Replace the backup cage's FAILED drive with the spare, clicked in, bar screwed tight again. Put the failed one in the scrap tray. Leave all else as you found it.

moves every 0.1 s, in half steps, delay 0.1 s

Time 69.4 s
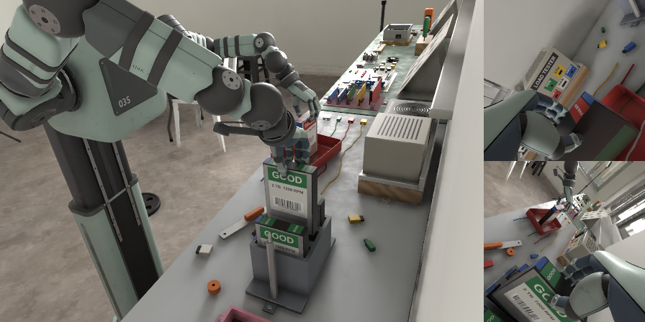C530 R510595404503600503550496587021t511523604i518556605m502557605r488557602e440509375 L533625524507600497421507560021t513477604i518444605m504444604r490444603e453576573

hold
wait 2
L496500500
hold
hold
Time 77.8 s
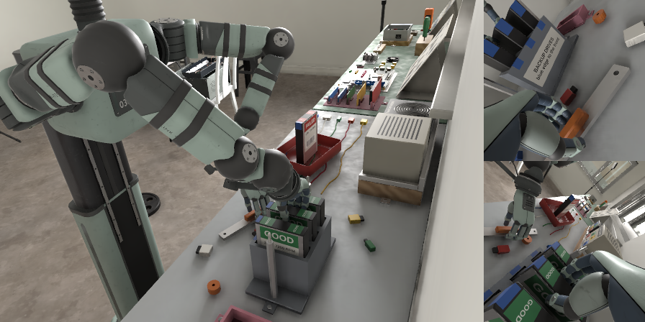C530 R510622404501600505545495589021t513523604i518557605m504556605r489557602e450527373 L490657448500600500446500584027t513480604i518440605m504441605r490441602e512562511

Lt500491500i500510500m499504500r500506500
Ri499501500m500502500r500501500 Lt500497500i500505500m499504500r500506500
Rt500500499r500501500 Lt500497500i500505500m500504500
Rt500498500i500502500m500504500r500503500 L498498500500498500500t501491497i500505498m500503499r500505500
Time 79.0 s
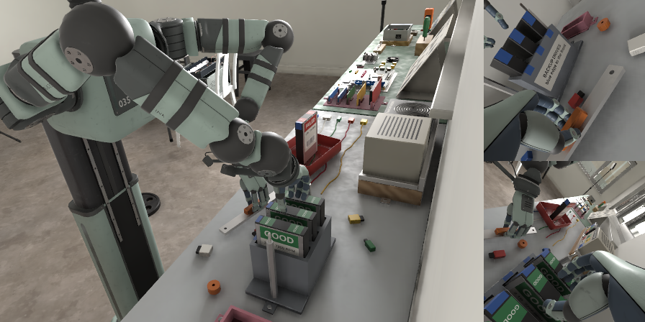C530 R509612402503600503549496587040t513514604i518565605m504569604r489565602e446518373 L490650448500600500446500584008t514470604i518448605m504450604r490453602e512557514

R430478452493532489500m500499501 Lt499485494i499511496
R421492445494536487500 Lt499486495i500509497m500503499
R421498443494538485500 Lt498488496
R423500444494538485500 Li500510497
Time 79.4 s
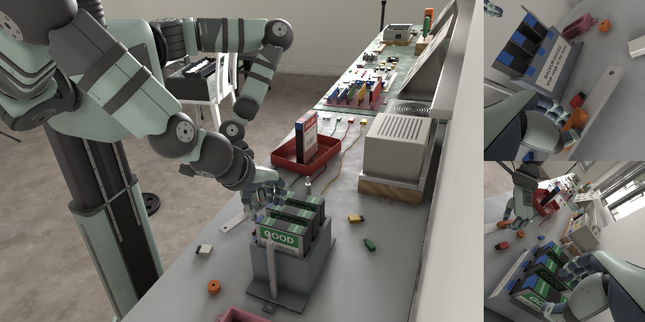C530 R495610392511599498568494573043t513512604i518567605m504568605r489567602e435509368 L489650448500600500446500584009t514471604i517448605m503450605r489452602e512557514

R421500445496536484500 Lr500502499
R423500444498536484500 Li499508497m500502499
R430500450498534484500
R439500457498530486500 Lt499488495r501502499
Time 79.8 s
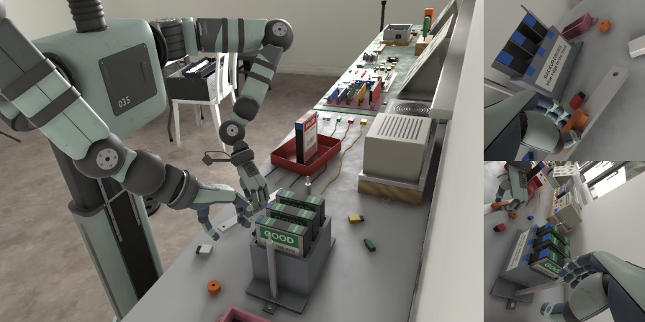C530 R479610379522597491584485552043t513512604i518567605m504568605r489567602e419506358 L489650448500600500446500584010t513472604i517449605m503450605r489452602e512557513

R456498471499520490500 Lt499487495
R474498483499512494500 Lt500486495i500509497m500503499
R487500493 Lt500482493i500511496m500504498
Lt500480492i500512496
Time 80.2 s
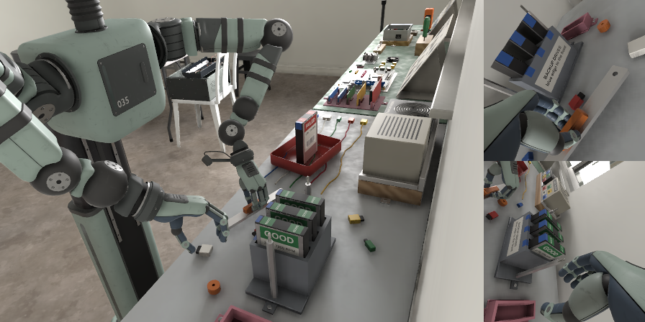C530 R471610372527595487590480539043t513511604i518567605m504568605r489567602e407509351 L489650448500600500446500584010t513472604i517449605m503450605r490452602e512557513

R500498502500500500500 Lt500479492m501505498
hold
hold
Lt500481492
L498492502t500484494i500511496m500504499
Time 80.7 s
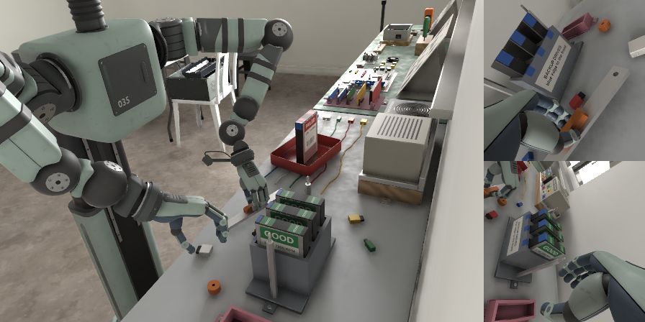C530 R471610372527595487590480539043t513511604i518567605m504568605r489567602e406509351 L489650448500600500446500584009t513471604i517449605m504450605r490451602e512557513

L498482502t500485495i500510497r500502499
L500462500t499486495
L500440498500496500500t499487495i500509497
L499424494500490500500t499487496i500508498m500503499e505430469
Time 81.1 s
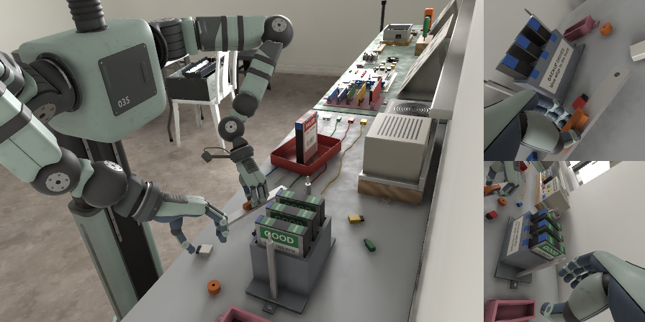C530 R471610372527595487590480539043t513511604i518567605m504568605r489567602e406509351 L489646448500600500446500584009t513472604i518449605m504450605r490451602e513553514

L501418490502484502500t499489496i499507498m500502499r500502499e498418444
L507416487507478505500i499506498
L510412485511472507500t500490497r500501500
L512408481511468505500
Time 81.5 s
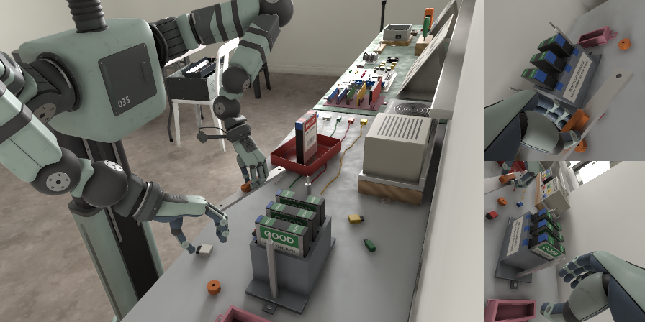C530 R471610372527595487590480539043t513511604i518567605m504568605r489567602e406509351 L490626445496600502435496576010t512472604i517449605m504450605r489451602e509527498

L515414470502466498500t500489496
L521424457493470493500t500487496i500507498m500503499r500503499e455434455
L529448438491480493500t500486496i500508498m500504499
L538474423493490495500t500485495i500509497
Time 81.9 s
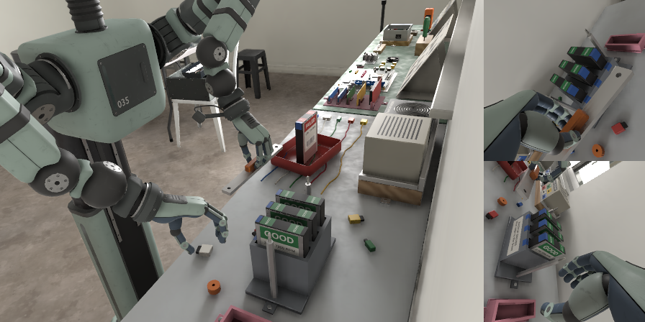C530 R470610372527595487590480539043t513511604i518567605m504568605r489567602e406509351 L495608437498600500419498559010t512472604i518449605m504450605r489451602e500512487

L543488415
L540494413t500487496i499507497
L538496411t500490497i499506498m500502499
L537498419t500491497i500505498
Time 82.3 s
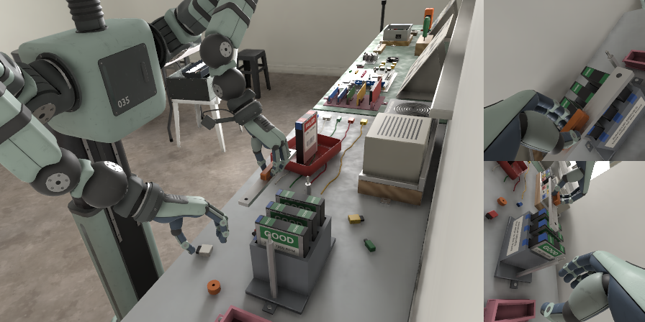C530 R471610372527595487590480539043t513511604i518567605m504568605r489567602e406509351 L504606417499600499417500556010t512472604i517449605m504450605r489451602e499514478

L531500434r501502499
L523506451t500492497
L513512474498500498500t500490497
L505516491t500488496i499507498m500503499e507522491
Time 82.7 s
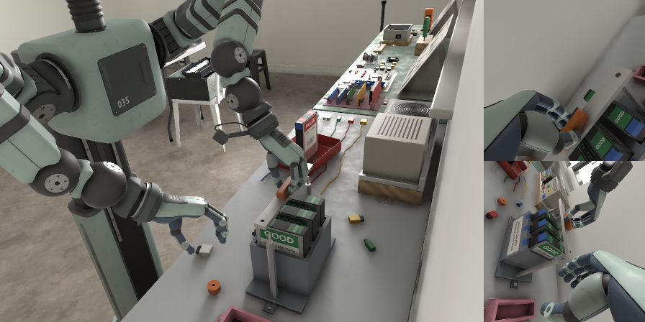C530 R471610372527595487590480539043t513511604i518567605m504568605r489567602e406509351 L510607403499600499417500556010t512473604i518449605m504450605r490451602e497519471

Lt501485495i499508497
L498502504t501484495i499509497m500504499
hold
Lm500504498
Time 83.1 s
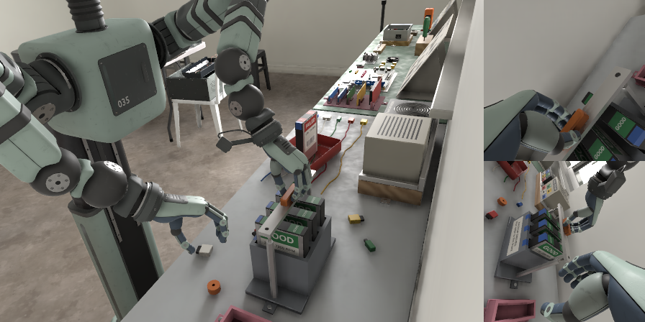C530 R471610372527595487590480539043t513511604i518567605m504568605r489567602e406509351 L511609403500600498417501556009t513472604i517449605m503450605r490451602e498520471

Lt500486495i500508497
L500498504500498500500t500488496i500507498m500503499
L500498504500496500500t500489497r500501500
L500498504498496500500
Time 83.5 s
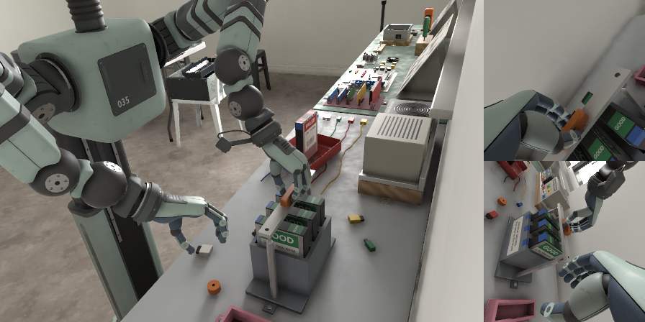C530 R471610372527595487590480539043t513511604i518567605m504568605r489567602e406509351 L511609403500600498417501556010t513472604i518449605m503450605r490451602e498520471

L498498504498496500500t500490497i500507498
Lt500491497i500505498m500502499
L498498504t500492498
Lt500493498i500504499
